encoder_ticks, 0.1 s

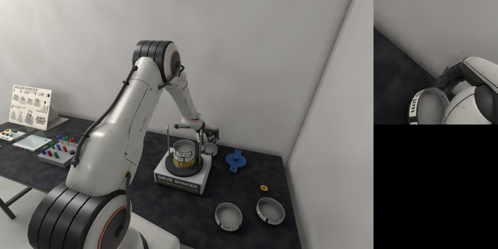R joints -8 49 92 -86 21 73, 768 28 42, -1 -27 -96, 100 -2 -1, 94, tips 22 8 177, 33 123 178, 9 124 178, -14 59 80, -31 59 73. Torso joints 583. Base. Camera -13 -227 671, 77 39 -50, 45 -89 0
1958,2605,3097,1066,2289,2878,94,22,8,177,33,123,178,9,124,178,-14,59,80,-31,59,73,583,0,0,2048

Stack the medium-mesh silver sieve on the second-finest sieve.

1954,2555,3119,1147,2299,2791,79,23,27,177,33,114,178,8,114,177,-14,61,80,-30,59,73,583,0,0,2048
